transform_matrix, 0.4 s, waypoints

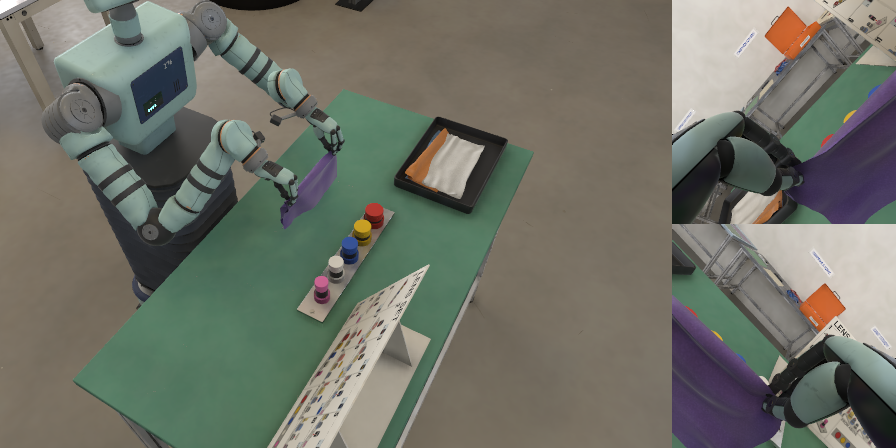R 533 -84 186, 27 0 -96, 96 -1 27, 0, tips 14 28 104, 19 39 104, 3 38 105. L 534 115 188, 28 0 -96, -96 0 -28, 0, tips 13 -32 105, 18 -43 106, 4 -42 106. Base. Camera 1044 -790 1103, -32 57 -76, 88 48 0
right matrix: 0.006 0.964 0.266 0.533 1.000 -0.006 0.001 -0.084 0.002 0.266 -0.964 0.186; gripper: 0.000; thumb: 0.014 0.028 0.104; index: 0.019 0.039 0.104; middle: 0.003 0.038 0.105
left matrix: -0.003 -0.961 0.278 0.534 -1.000 0.004 0.003 0.115 -0.004 -0.278 -0.961 0.188; gripper: 0.000; thumb: 0.013 -0.032 0.105; index: 0.018 -0.043 0.106; middle: 0.004 -0.042 0.106
base: 0.000 0.000 0.000

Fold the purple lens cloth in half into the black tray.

right matrix: 0.010 0.967 0.255 0.534 1.000 -0.010 -0.002 -0.083 0.000 0.255 -0.967 0.186; thumb: 0.013 0.037 0.101; index: 0.017 0.033 0.101; middle: 0.004 0.034 0.104
left matrix: -0.001 -0.962 0.272 0.535 -1.000 0.000 -0.003 0.116 0.003 -0.272 -0.962 0.187; thumb: 0.014 -0.044 0.101; index: 0.017 -0.036 0.103; middle: 0.004 -0.038 0.104
base: 0.023 0.120 0.000
